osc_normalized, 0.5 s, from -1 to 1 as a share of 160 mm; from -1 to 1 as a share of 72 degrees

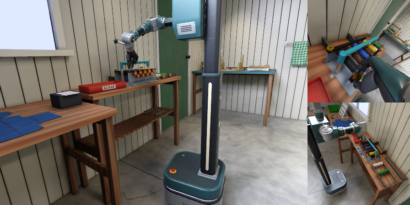R 516 -1 965, 17 5 -98, 24 -97 0, 20, tips 15 30 124, 24 65 125, 6 65 125, -10 42 56, -22 42 51. Base. Camera -283 1073 1015, 47 -85 -25, -88 -48 -4

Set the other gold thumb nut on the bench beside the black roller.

[-0.235, 0.016, -0.047, -0.003, 0.003, -0.241, 0.89, 0.003, 0.017, -0.002, -0.002, -0.007, 0.000, 0.001, -0.008, 0.000, 0.000, 0.000, 0.000, 0.000, 0.000, 0.000, 0.000, 0.000, 0.000]
